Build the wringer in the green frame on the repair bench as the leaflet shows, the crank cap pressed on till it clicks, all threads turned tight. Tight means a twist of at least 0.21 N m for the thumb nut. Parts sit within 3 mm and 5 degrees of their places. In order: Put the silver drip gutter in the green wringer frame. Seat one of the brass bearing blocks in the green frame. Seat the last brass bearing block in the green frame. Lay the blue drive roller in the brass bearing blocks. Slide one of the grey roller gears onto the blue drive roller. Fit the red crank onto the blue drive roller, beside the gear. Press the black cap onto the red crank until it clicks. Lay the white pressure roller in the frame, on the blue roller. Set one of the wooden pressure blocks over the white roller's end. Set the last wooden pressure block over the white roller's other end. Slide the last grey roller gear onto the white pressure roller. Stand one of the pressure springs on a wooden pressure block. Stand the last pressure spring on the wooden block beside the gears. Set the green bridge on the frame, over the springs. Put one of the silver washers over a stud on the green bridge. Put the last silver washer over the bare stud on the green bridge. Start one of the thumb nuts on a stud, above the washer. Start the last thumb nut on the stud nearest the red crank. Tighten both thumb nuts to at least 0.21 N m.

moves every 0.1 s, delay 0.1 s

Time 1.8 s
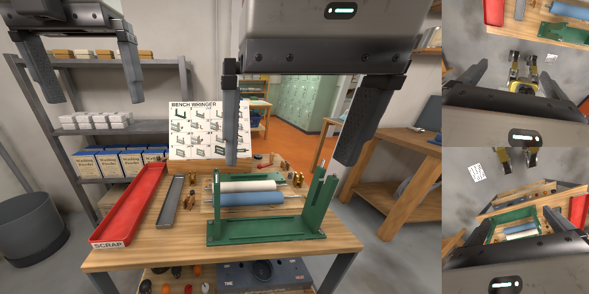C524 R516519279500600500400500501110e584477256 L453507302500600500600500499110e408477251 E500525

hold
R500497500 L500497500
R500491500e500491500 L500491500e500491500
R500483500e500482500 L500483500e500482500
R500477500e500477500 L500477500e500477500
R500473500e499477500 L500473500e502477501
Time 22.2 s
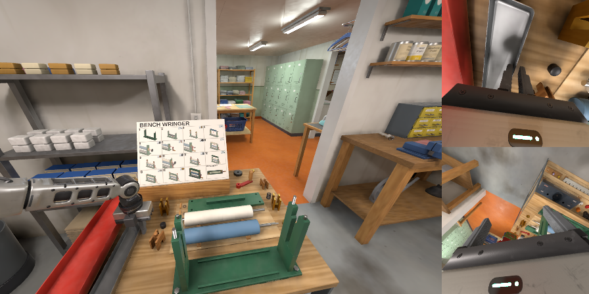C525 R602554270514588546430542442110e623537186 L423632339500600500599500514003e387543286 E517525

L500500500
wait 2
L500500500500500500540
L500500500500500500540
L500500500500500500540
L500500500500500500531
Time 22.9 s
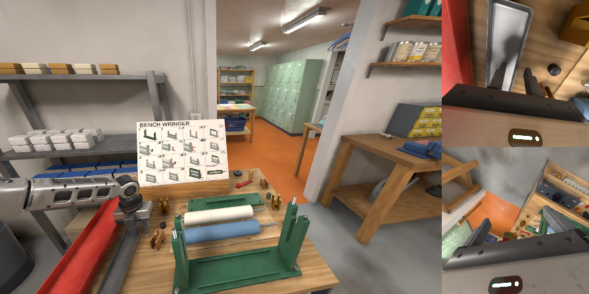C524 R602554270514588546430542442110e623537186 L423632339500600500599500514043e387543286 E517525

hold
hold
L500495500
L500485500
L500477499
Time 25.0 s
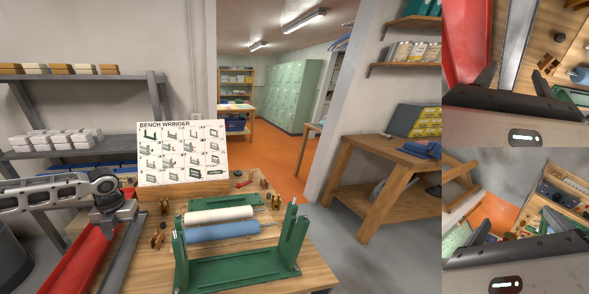C524 R602554270514588546430542442110e623537186 L420615322500600500599500514074e376539268 E517525

L497508493
L499507499
hold
L501500500
hold
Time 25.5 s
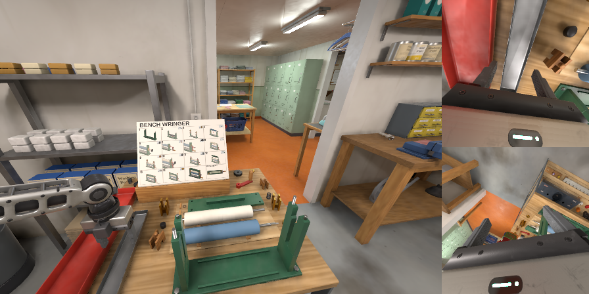C525 R601554269514588546430542442110e623537186 L419617320500600500599500514074e376539267 E517525

hold
hold
L499506510
L498513519
L498519516
L498522508
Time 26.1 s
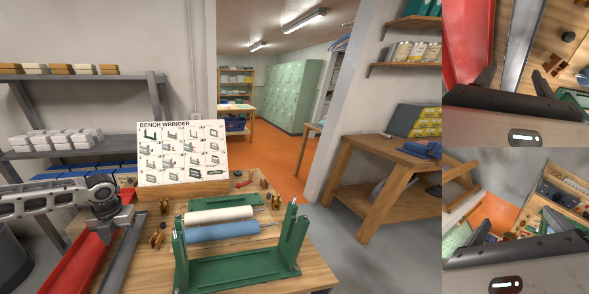C525 R601554269514588546430542442110e623537186 L419621325500600500599500514074e378540272 E517525

L499522503
L500520501
L500515500
L500510499
L500505500
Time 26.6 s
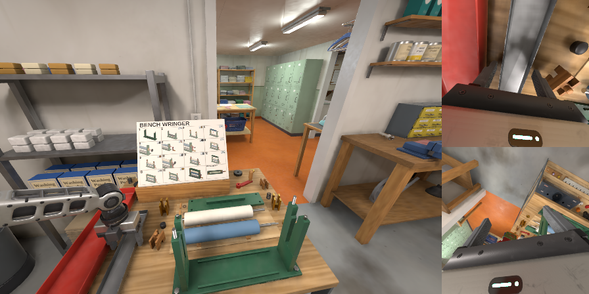C525 R601554269514588546430542442110e623537186 L419631326500600500599500514074e380542276 E517525

hold
hold
L500499500500500499460
L500499500500500499460
L500500500500500500460
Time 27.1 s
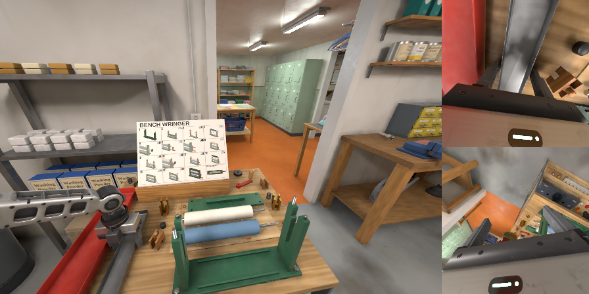C524 R601554269514588546430542442110e623537186 L419632326501600500599499514055e380542275 E517525

L500500500500500500490
L500500500500500500490
L500500500500500500490
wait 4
L500490500
L500478500
L500466500
L500457500
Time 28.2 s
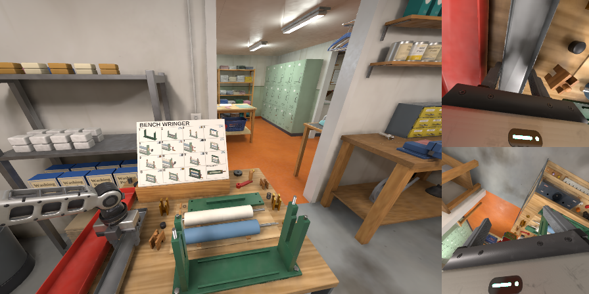C525 R601554269514588546430542442110e623537186 L419625326500600500599500514055e379540272 E517525

L500447500
L502440499
L511440497
L522444494500501500500
L535452490500508500500
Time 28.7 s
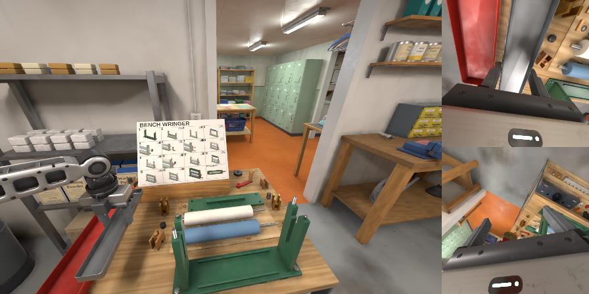C524 R601554270514588546430542442110e623537186 L422596325501600500599499514055e377537269 E517525

Re500501500 L545460486499517500500e510490523
L548467485499526500500e514488527
L547471486500532500500e517487529
L544476486500534500500e518487528
L542478487500534500500e521484528
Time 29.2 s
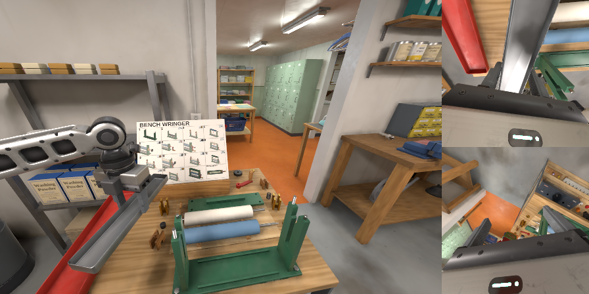C525 R601554269514588546430542442110e624537187 L445577317500600500596500472055e384531282 E517525

L541480487500534500500
L541480488500534499500
L541481488500534499500
L542481487500534500500
L546480486500534500500
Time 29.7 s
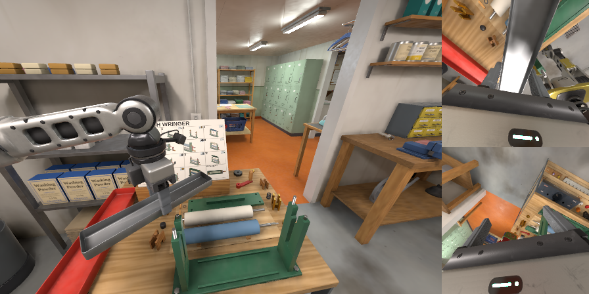C525 R601554269514588546430542442110e624537187 L465567311500600500565500424055e396525294 E517525

L549479485500533499500e543480524
L553478483500528499500
L555478482500520500500
L557479482500510500500
L556482483e557480508
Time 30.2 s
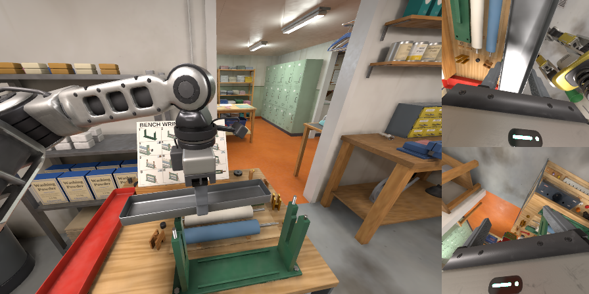C525 R601554269514588546430542442110e624537187 L494555301499600500515500401055e427512308 E517525

L548494485500500499500e547487504
L536507489e534495502
L519514495
L506514499
hold
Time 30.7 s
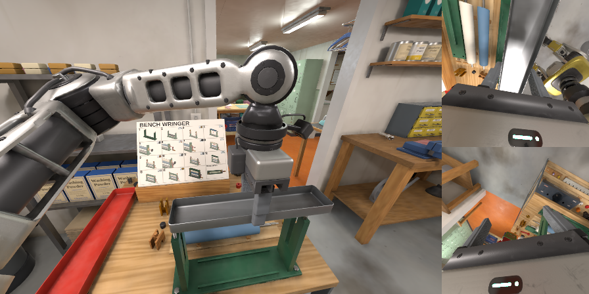C525 R601554269514588546430542442110e623537187 L514555295500600500514500401055e443510310 E517525

L499502501
hold
hold
hold
L497507513
L495513526
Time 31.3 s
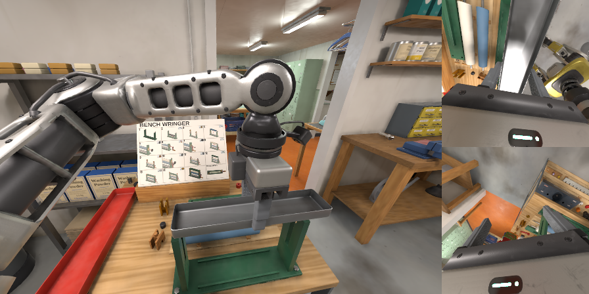C524 R601554270514588546430542442110e623537187 L513557296500600500514500401055e442511310 E517525

L494516532
L495516528
L497516517
L498517507
L499521502
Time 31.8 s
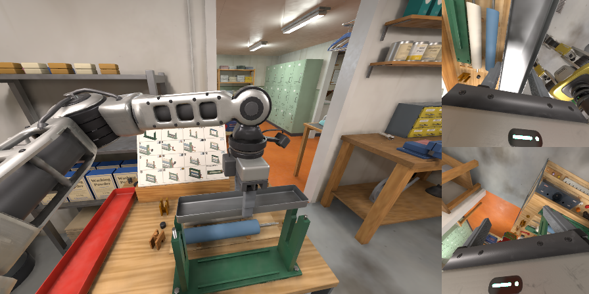C525 R601554269514588546430542442110e623537187 L511566309500600500514500401055e439518312 E517525

L500528500
L500539500e501514503
L500550500
L500555500
L500556499500500500500
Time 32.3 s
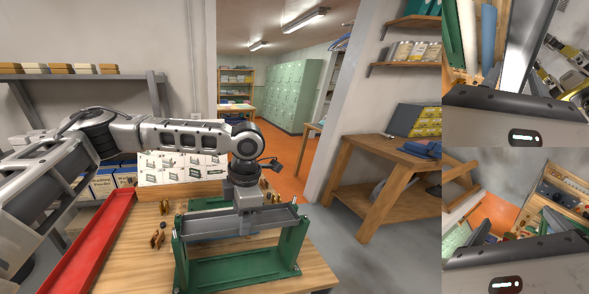C524 R601554269514588546430542442110e623537187 L511586309500600500514500401055e439528314 E517525

L500556499
L500555500e506526502
L500554500
L500551500
L500542500
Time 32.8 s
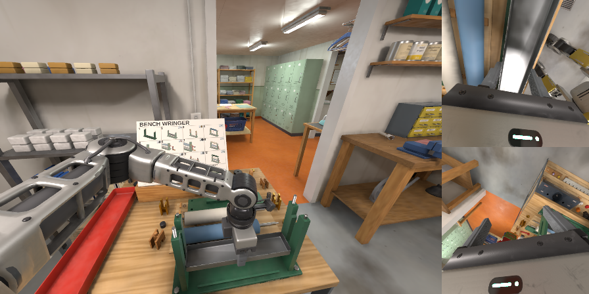C525 R601553269514588546430542442110e624537187 L511616309500600500514500401055e442543315 E517525

L500531500
L500519500
L500511500
L500505500
hold
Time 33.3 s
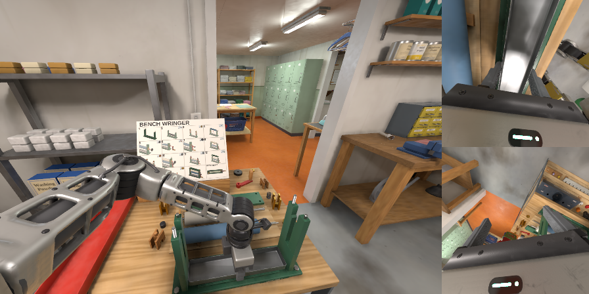C524 R601553270514588546430542442110e624537187 L511628309500600500514500401056e443549314 E517525

hold
L500503500500500500512
hold
hold
hold
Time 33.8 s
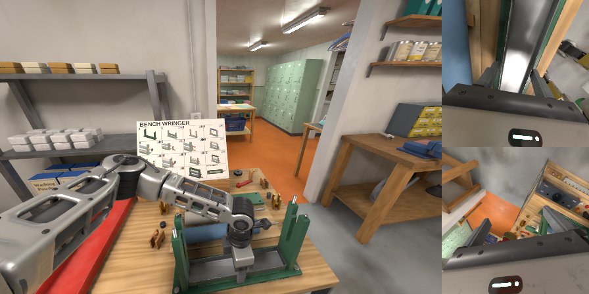C524 R601553269514588546430542442110e624537187 L511628309500600500514500401067e443548314 E517525

L499502499
L499493499
L499480499e498487501
L500462501e496477502
L499451502500500500480e492471502
L492452509
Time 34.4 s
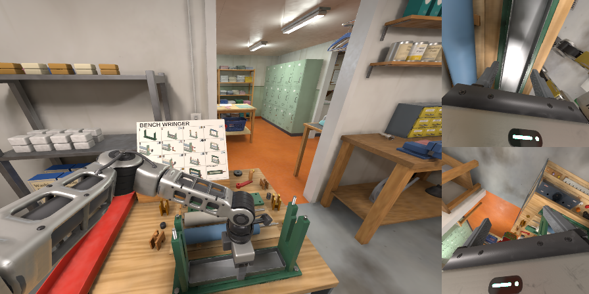C524 R601554269514588546430542442110e624538187 L511618309500600500514500401067e441541315 E517525

L483458520500501500500
L472475533502505501500
L463490543505511502500
L458498547510519504500
L454499545513526505500e467493490
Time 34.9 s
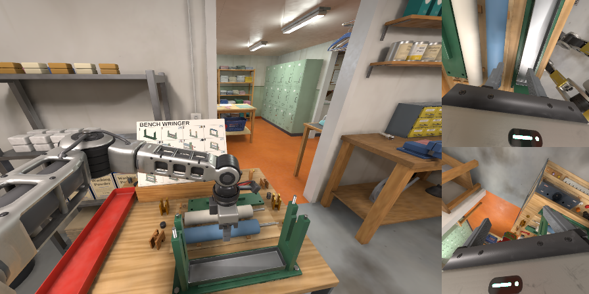C525 R601553269514588546430542442110e624537187 L498602325499600506502506400047e426534312 E517525

L449499539515531508500e462490486
L445499533516534511500
L442499524516536514500
L439498516516536517500
L438498510516534519500
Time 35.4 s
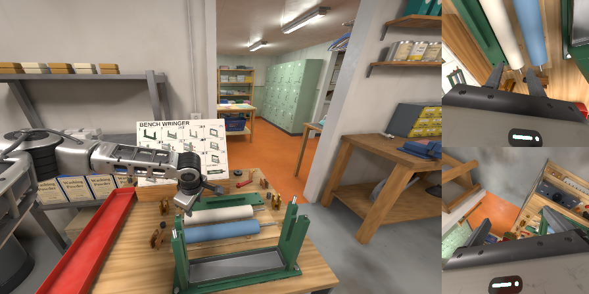C525 R601554269514588546430542442110e623537187 L472602342494594532449525418047e408531305 E517525

L439501506516532521500e454503461
L446511505514529521500e464510464
L456521507512526521500e474517471
L472527515510520518500
L488527521508514514500
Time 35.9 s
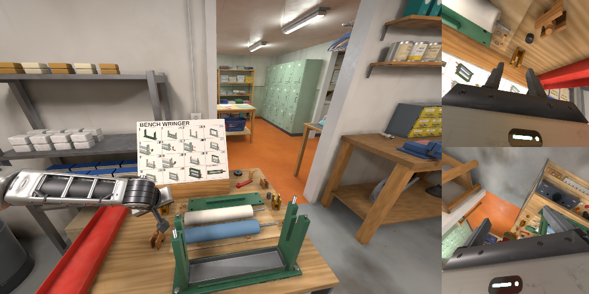C524 R601553269514588546430542442110e624537187 L442606347489578561407513467047e387535286 E517525

Re500499500 L496521519505509510500e509510511
L498513513503505506500e506510506
L499505506
hold
hold
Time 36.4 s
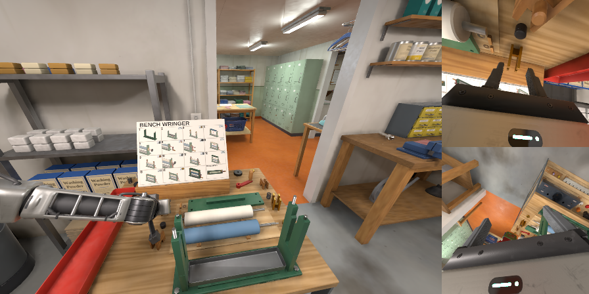C524 R602554269514588546430542442110e624537187 L439616354488571570401500483047e389541289 E517525

L500500500
hold
hold
L500508509
L500516517
L499518520
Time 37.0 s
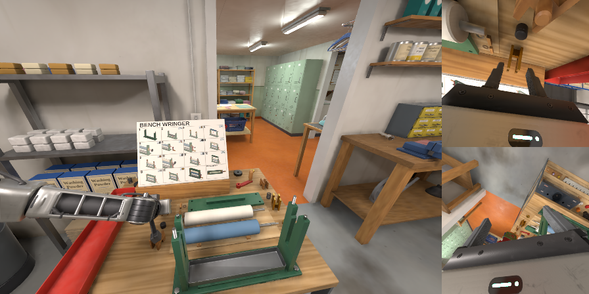C524 R601554269514588546430542442110e624537187 L439619358488571570402500482047e392542291 E517525

L497517517
L497513512
L499509508
hold
L500501501
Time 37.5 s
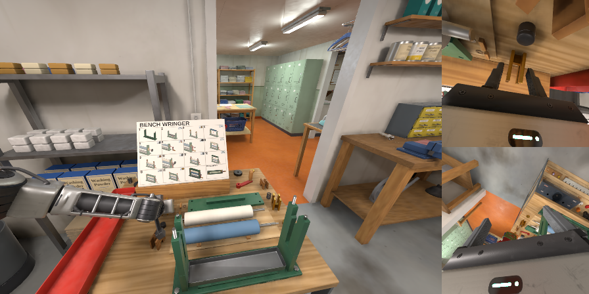C525 R601554269514588546430542442110e623537187 L438625364488571570402500482047e395544294 E517525

hold
L499500500500500500460
L500500500500500500460
L500500500500500500460
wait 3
L500489500499498498500
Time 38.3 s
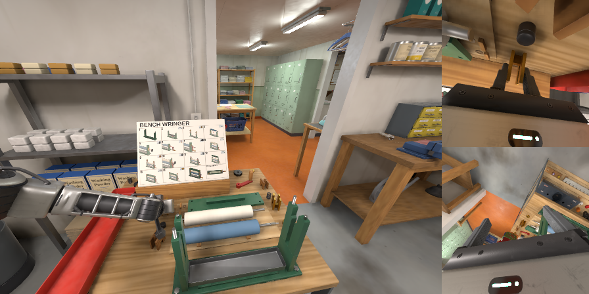C524 R601554269514588546430542442110e623537187 L438625364488571570402500482030e395544294 E517525

L500476499497495494500
L501461499493486487500
L502454496489477480500
L507455489487471476500
L511461481486467476500
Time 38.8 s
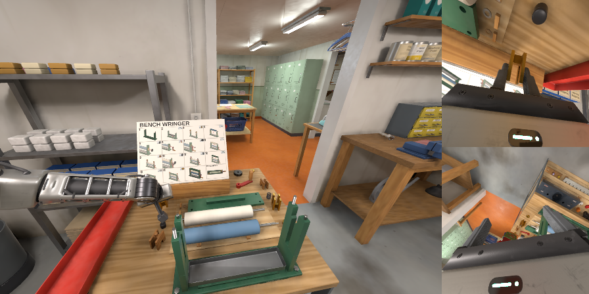C525 R601554269514588546430542442110e623537187 L438609362489582557411518457030e390537290 E517525

L515466476485465479500e503485502
L517469474484464481500
L517472473484463484500
L517473473483462486500
L517474473483462489500
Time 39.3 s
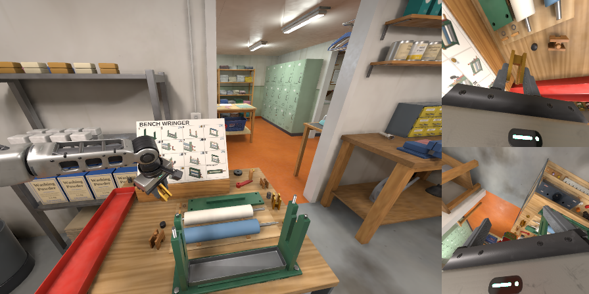C525 R601553270514588546430542442110e624537187 L446592349494597525465521409030e393531292 E517525

L517474473482461492500
L516474473481460495500
L516474473481460498500e512487509
L517474473481461501500
L517473473481461503500
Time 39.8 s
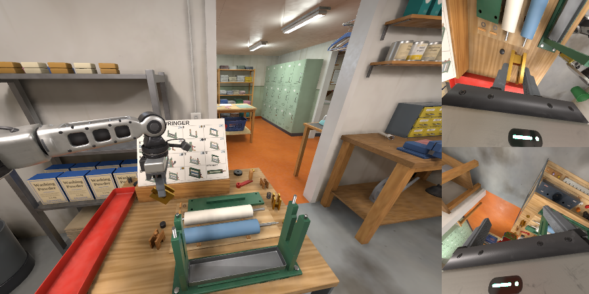C525 R601553269514588546430542442110e624537187 L455578334500599489536490407030e398526297 E517525

L517473472480461506500
L517472472479462508500
L518471471479464511500e513488507
L519469469478465514500e512486505
L521468466478466516500e512487505
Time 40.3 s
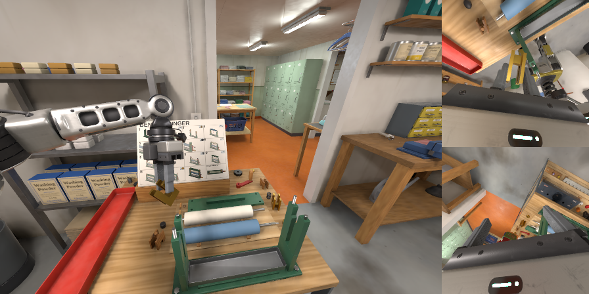C525 R601554269514588546430542442110e624537187 L464564319505589455588474460030e405520300 E517525

L522472466478469518500e510488503
L518490472481474517500
L512510481484479515500
L506522490490488509500
L502525497496496503500
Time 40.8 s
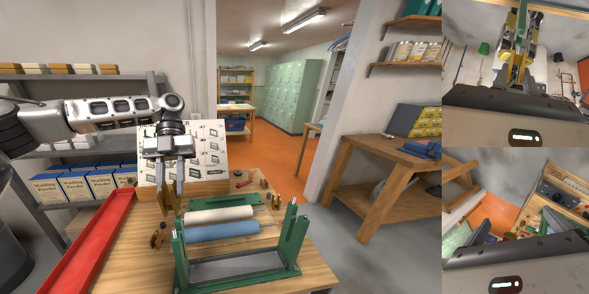C524 R601554269514588546430542442110e623537187 L472559305510571431599499512030e408520302 E517525

L500520500
L500514500500500500500
L500507500
hold
hold
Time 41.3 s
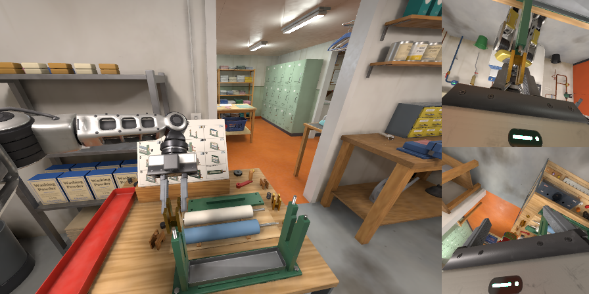C525 R601554269514588546430542442110e623537187 L473567304510571430599500514030e408522303 E517525

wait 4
L500504500500499500500
L501508500
L500509500
L500507500
hold
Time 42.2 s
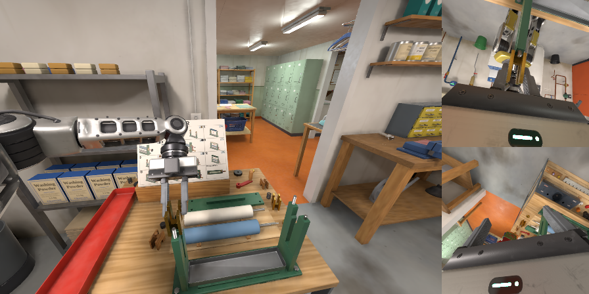C525 R601554269514588546430542442110e623537187 L473570305510571430599500515030e407524303 E517525

L500501500
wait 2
L500499500
hold
L500501500
L500509500
L500517500
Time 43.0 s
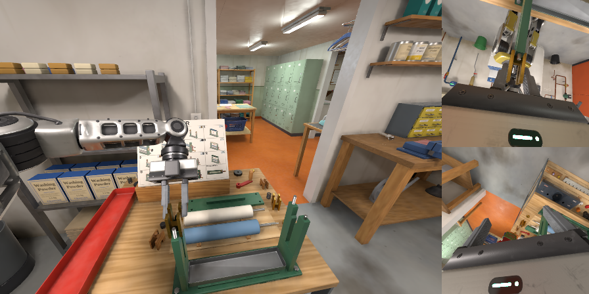C525 R601554269514588546430542442110e623537187 L473571305510571430599500515030e408524303 E517525

L500518500
L500516500
L500523500e502505502
L500532500
L500537500
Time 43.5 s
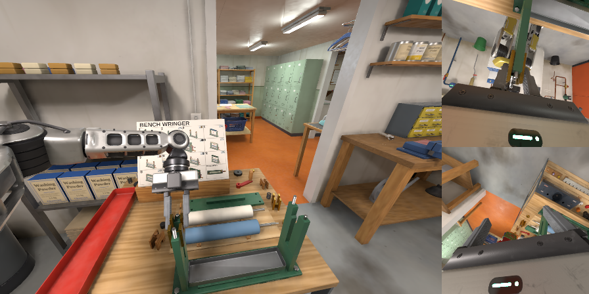C524 R601554269514588546430542442110e623537187 L473583305510571430599500515030e409529304 E517525

L500538500
L500534500
L500528500
L500519500
L500511500e504502502
